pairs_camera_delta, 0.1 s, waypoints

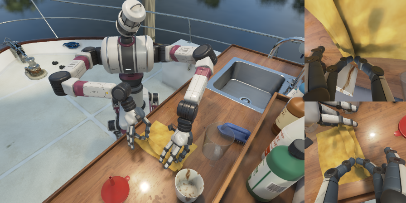R -35 160 826, 42 87 25, -82 48 -32, 0, tips 0 -9 145, 23 78 145, 0 9 146, -23 78 145. L 119 256 788, -10 95 30, 86 -7 50, 0, tips 0 6 146, 23 -81 143, 0 -11 148, -23 -86 142. Camera 762, 0 -73 -69

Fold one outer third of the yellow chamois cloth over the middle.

R: position x=+4 y=-1 z=+4 rotation rx=-3.2 ry=-2.8 rz=-1.4 grip=-1 thumb thumb_x=+0 thumb_y=+10 thumb_z=-5 middle middle_x=+0 middle_y=-14 middle_z=-6 ring ring_x=+0 ring_y=+0 ring_z=+0 | L: position x=+0 y=+0 z=-1 rotation rx=+1.3 ry=-0.5 rz=-1.7 grip=+15 thumb thumb_x=+0 thumb_y=+16 thumb_z=-1 index index_x=+0 index_y=-15 index_z=-9 middle middle_x=+0 middle_y=-10 middle_z=-2 ring ring_x=+0 ring_y=-11 ring_z=-8
